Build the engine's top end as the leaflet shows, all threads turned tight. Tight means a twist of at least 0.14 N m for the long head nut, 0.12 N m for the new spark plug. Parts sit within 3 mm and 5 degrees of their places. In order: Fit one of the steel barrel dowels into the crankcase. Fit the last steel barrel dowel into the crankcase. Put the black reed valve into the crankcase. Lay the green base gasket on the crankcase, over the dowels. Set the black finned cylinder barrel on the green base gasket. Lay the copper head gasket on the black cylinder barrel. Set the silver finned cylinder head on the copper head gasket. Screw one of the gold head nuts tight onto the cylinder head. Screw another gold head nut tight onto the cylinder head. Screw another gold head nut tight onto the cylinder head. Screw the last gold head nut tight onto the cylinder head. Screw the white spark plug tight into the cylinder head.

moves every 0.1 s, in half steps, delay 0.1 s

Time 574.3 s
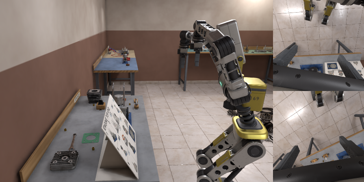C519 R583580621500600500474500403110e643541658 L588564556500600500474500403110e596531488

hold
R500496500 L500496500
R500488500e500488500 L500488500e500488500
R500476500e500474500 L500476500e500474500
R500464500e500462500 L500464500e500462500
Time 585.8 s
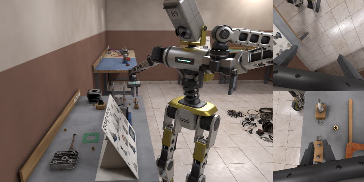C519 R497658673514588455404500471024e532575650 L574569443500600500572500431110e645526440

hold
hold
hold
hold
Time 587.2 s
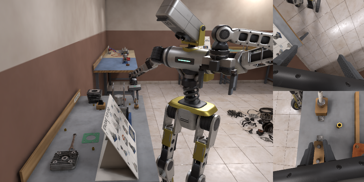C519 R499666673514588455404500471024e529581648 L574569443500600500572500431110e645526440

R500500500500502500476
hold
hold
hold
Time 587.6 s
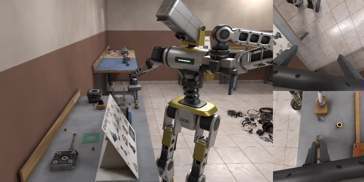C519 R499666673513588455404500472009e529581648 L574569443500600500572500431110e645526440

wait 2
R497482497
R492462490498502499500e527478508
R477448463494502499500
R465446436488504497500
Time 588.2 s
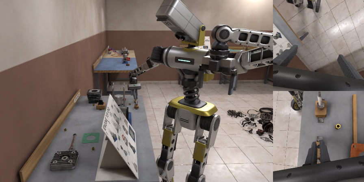C519 R498662672513588455404500472009e531578649 L574569443500600500572500431110e645526440

R457446417488504497500
R456446408488506497500e517460510
R459448402490506498500e508444512
R462452399492508499500e494430513
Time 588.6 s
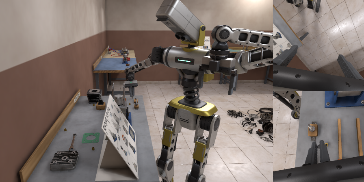C519 R490651656513584448403500475009e537571651 L574569443500600500572500431110e645526440

R464456396494510499500e487422509
R467460395496512500500e477418507
R468462396497514501500e467416500
R471466395500514500500e467424496
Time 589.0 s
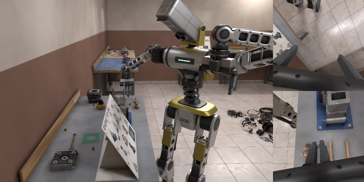C519 R482641634511582444402500482009e534555653 L574569443500600500572500431110e645525440

R472468393504516500500
R472468393506516501500
R475470394508516501500
R477474395508516501500
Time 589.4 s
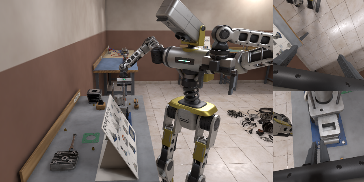C519 R476634611504584446400501493009e528541652 L574569443500600500572500431110e645526440

R479476401511516500500
R483480411509516500500
R491494439506510501500
R497508468
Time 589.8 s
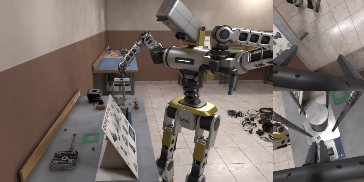C519 R472629590498588452400500504009e516531647 L574569443500600500572500431110e645526440

R500510487500502500500
hold
hold
hold
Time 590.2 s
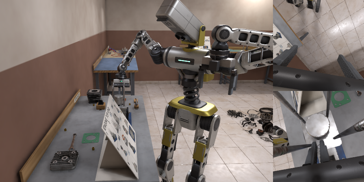C519 R471630586497588453400500506009e511530646 L574569443500600500572500431110e645526440

R501502503
R501506503
R500508500
R500508500
R499510502
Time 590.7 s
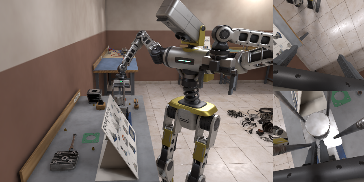C519 R472631586497588453400500506009e511531646 L574569443500600500572500431110e645526440

R500510500500502500500
R500510500
R502514501
R502516501
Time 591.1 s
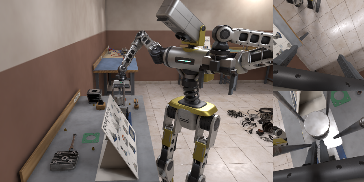C519 R471632586496588453400500507009e510531646 L574569443500600500572500431110e645526440

R500500500
hold
hold
hold
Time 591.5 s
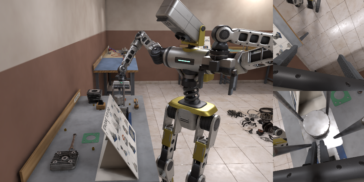C519 R471633586497588453400500507009e509532645 L574569443500600500572500431110e645526440

hold
hold
R502498501500500500510
R502498501500500500506
hold
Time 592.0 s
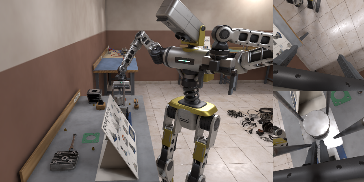C519 R471633586497588453400500507017e509532645 L574569443500600500572500431110e645526440

hold
R500498500
R500488500
R501480498502498501500
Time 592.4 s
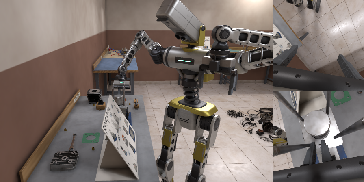C519 R471632586497588453400500507015e509531646 L574569443500600500572500431110e645526440

R501486498
hold
hold
R500500500500500500485
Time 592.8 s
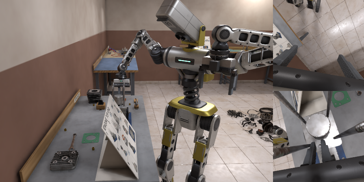C519 R472630586497589454400500506015e511530645 L574569443500600500572500431110e645526440

hold
hold
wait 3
R498504499498500499500
R499508497
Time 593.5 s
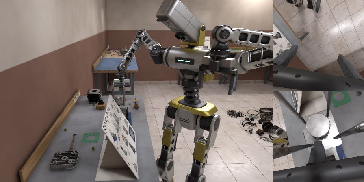C519 R472630586497589454400500506000e511529645 L574569443500600500572500431110e645526440

R499510497
R500510500
R502510501
R503512499
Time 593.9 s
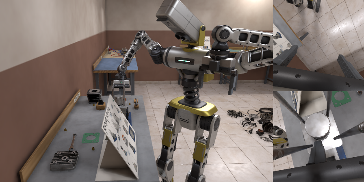C519 R471632585497588453400500506000e509531645 L574569443500600500572500431110e645526440

R504516500
R504520502
R503524503
R503528503
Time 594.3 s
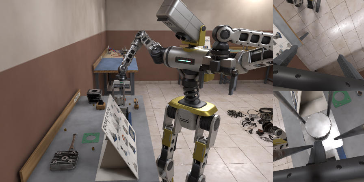C519 R472632585496588452400499506000e509531645 L574569443500600500572500431110e645526440

R505532502502500496500
R505532502
hold
hold
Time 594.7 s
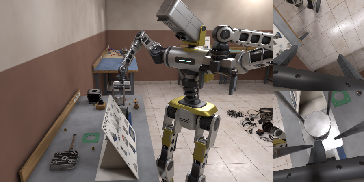C519 R472633585495588452400499507000e509532646 L574569443500600500572500431110e645526440

hold
R501506503502508495500
R495488511504520495500
R484488541506546496500
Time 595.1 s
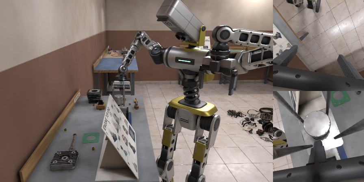C519 R471633586495588453401500511000e509532645 L574569443500600500572500431110e645526440

R474498572508568497500
R470514596509580495500
R466520608510582493500
R467522612510582492500
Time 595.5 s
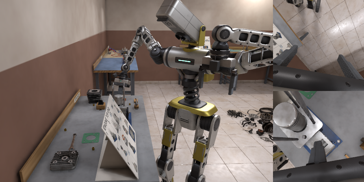C519 R466633602477591465418501557000e511523643 L574569443500600500572500431110e645526440

R472522610509582491524
R477522604506582492500
R482520597505582494500
R488520589503580493500
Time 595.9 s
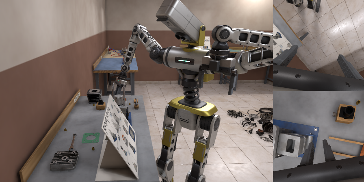C519 R460638624468594487465501594024e504519638 L574569443500600500572500431110e645526440

R494518581502580495500
R502518573502582496500
R507518567500582496500
R513518559499582497500
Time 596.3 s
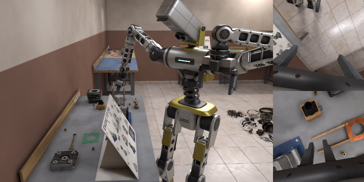C519 R460642641470595507525500597024e495519633 L574569443500600500572500431110e645526440

R519516555501582498500
R523514552502582501500
R526516549504582502500
R529516546504582502500
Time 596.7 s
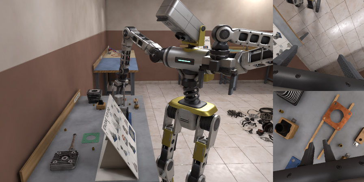C519 R464645653480595523576500565024e487522628 L574569443500600500572500431110e645526440

R536516543504582500500
R538514542504582500500
R540514538506582501500
R541514536506578501500
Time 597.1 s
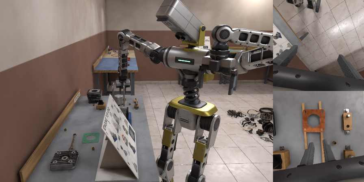C519 R471648662497594533599500510024e478527622 L574569443500600500572500431110e645526440

R542516534505576498500e456550460
R544514538505578498500e465558471
R549514538506580496500e475560482
R550516536507582494500e490558502
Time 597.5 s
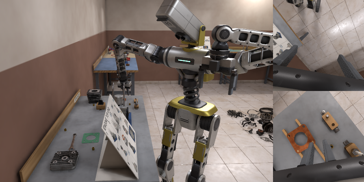C519 R480652669517593533589499455024e469538614 L574569443500600500572500431110e645526440

R551516537507582494500e509548528
R551514538507582494500e527540552
R551514537505582494500e541538565
R550514536504578491500e547542565
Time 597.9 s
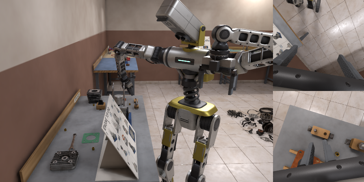C519 R490655677537591520548499412024e471548619 L574569443500600500572500431110e645526440

R545516531503572493500
R531518523502552495500
R518522513501528498500
R507518503500512500500
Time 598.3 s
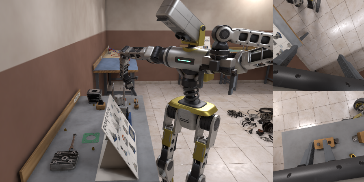C519 R499659683547588502505500400024e481558631 L574569443500600500572500431110e645526440

R502508501
hold
hold
R498514504500498500500
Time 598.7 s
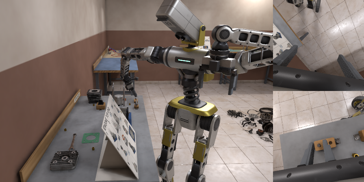C519 R499660683547588500502499400024e483560633 L574569443500600500572500431110e645526440

R498528505
R499532502500498500500
R500524500
R500512500
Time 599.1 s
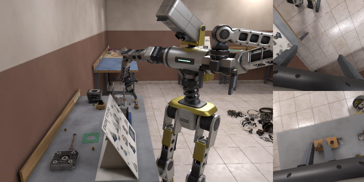C519 R499665684547588501503499400024e486564635 L574569443500600500572500431110e645526440

R500504500
hold
R500500500500500500476
hold
hold
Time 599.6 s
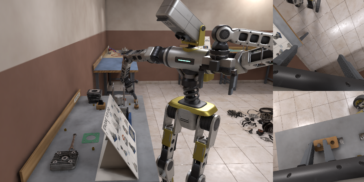C519 R499666684547588501503500400012e487565636 L574569443500600500572500431110e645526440

hold
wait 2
R500484500
R497466501
R493454501502496501500
